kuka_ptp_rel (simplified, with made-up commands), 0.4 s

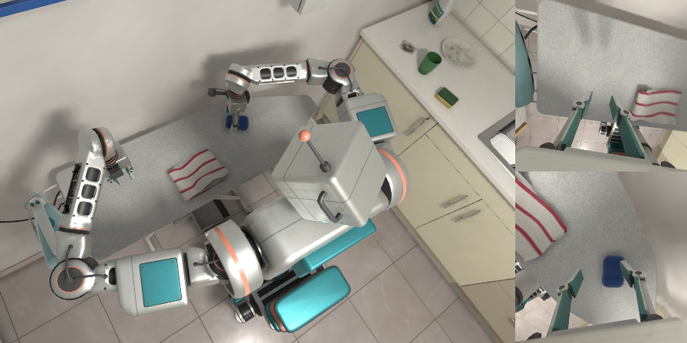R joints 102 12 -100 83 -110 101 -35, 562 -31 978, 1 0 -100, 96 -29 1, 82. L joints 90 72 -74 108 -126 125 -3, 480 432 1030, 1 -9 -100, 5 -99 9, 41. Torso joints 288. Camera -42 426 2141, 28 -34 -90, -50 -85 17

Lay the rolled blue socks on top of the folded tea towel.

R: PTP_REL {A1 -0.49, A2 2.78, A3 0.24, A4 -0.32, A5 -0.91, A6 1.14, A7 2.92}
R: GRIP(85.8)
L: PTP_REL {A1 -0.04, A2 0.02, A3 0.00, A4 -0.01, A5 0.02, A6 -0.05, A7 0.00}
